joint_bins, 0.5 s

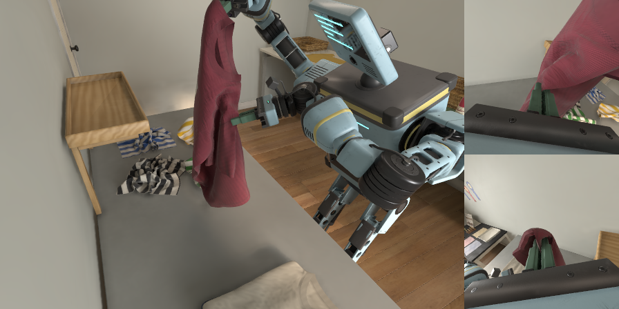R joints -9 135 73 85 120 -50 10, 543 -190 1506, 77 55 -33, 58 -81 1, 3. L joints 119 17 -77 111 37 -74 71, 540 -70 1241, 83 -44 -34, -46 -89 0, 3. Torso joints 453. Base. Camera 870 584 1611, -36 -75 -56, -90 44 0

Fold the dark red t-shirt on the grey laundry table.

116 123 142 117 157 100 88 1 140 167 151 131 207 159 65 0 128 128 128 128
